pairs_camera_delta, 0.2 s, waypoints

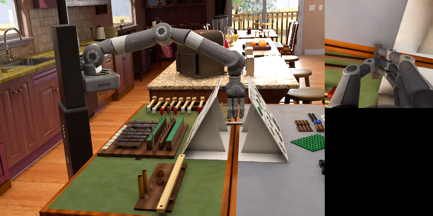R 372 32 1894, 6 96 28, -7 28 -96, 0, tips 0 -10 175, 30 6 177, 0 10 178, -30 7 177. Base. Camera 627, -6 -96 -27

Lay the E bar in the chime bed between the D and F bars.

position x=+0 y=+5 z=+2 rotation rx=+0.0 ry=+0.5 rz=+0.1 grip=+4 thumb thumb_x=+0 thumb_y=-5 thumb_z=+1 index index_x=+0 index_y=+7 index_z=+1 middle middle_x=+0 middle_y=+4 middle_z=+0 ring ring_x=+0 ring_y=+7 ring_z=+1 | base forward=+0 left=+0 turn_left=+0.0
